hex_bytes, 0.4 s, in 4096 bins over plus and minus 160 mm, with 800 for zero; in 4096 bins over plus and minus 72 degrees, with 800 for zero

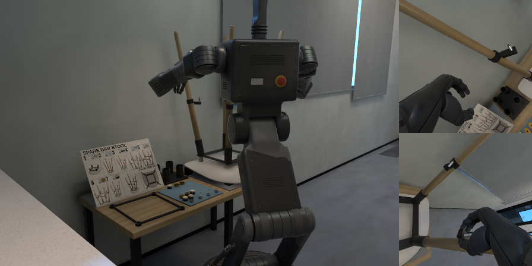R 345 244 2108, 26 97 4, 2 -5 100, 16, tips 15 31 124, 24 63 125, 6 63 126, -10 43 56, -22 42 51. L -119 174 1961, -24 97 -8, 49 5 -87, 32, tips 15 -23 124, 24 -70 125, 6 -70 125, -10 -40 66, -22 -39 59. Base. Camera 1266, 0 21 98, 100 0 0

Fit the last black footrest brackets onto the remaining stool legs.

81280282F802800807FC07FE7DC81780880F80180881180E800800800800800800800800800800800800AAB800800800800800800800800800800800800800800800800800800
